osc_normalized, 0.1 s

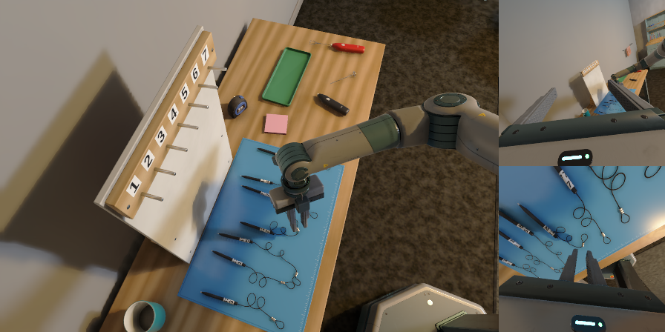R 376 -588 55, 1 31 -95, -100 4 0, 21. L 608 106 663, 6 -100 -7, -96 -4 -27, 128. Camera 551 -406 929, -12 -42 -90, -93 37 -5

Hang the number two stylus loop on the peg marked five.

[0.000, 0.010, -0.041, -0.004, 0.006, 0.000, 0.67, 0.000, 0.000, 0.000, 0.000, 0.000, 0.000, -1.00]
